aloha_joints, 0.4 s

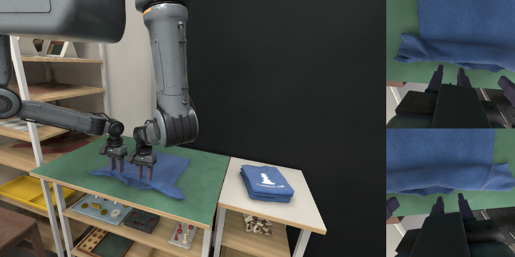R joints -3 12 -43 82 -19 -70 56, 277 -62 67, 0 0 -100, 8 -100 0, 36. L joints -11 6 -31 84 1 -71 25, 289 94 67, 0 0 -100, -9 -100 0, 36. Torso joints 695. Base. Camera -373 -460 571, 91 26 -33, 30 -95 7
[-0.185, 0.103, -0.536, 1.458, 0.025, -1.248, 0.432, 0.39, -0.055, 0.202, -0.742, 1.423, -0.327, -1.230, 0.983, 0.39, 0.695, 0.000, 0.000, 0.000]

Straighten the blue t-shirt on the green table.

[-0.168, 0.091, -0.551, 1.362, 0.035, -1.171, 0.437, 0.39, -0.027, 0.196, -0.778, 1.325, -0.309, -1.150, 0.990, 0.39, 0.696, 0.000, 0.000, 0.000]
